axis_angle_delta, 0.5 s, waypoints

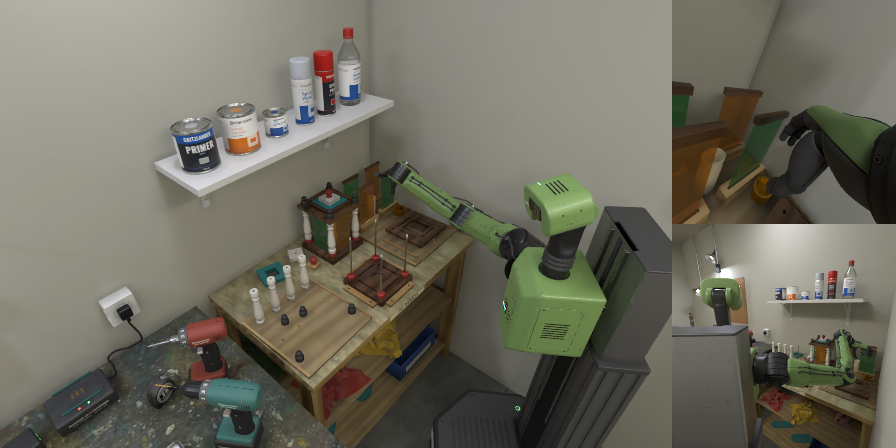R 448 -704 181, 10 -33 -94, -15 -94 31, 62, tips 15 8 124, 24 85 126, 6 85 125, -10 40 66. Base. Camera 417 801 1067, 15 -80 -58, -99 -15 -5

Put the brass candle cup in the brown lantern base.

position: -2.2 -4.2 -10.8; rotation: 0.73 0.21 -0.65 12.7; gripper: 6.2; thumb: 0.0 0.0 0.0; index: 0.0 0.0 0.0; middle: 0.0 0.0 0.0; ring: 0.0 0.0 0.0
base: 0.0 0.0 0.0
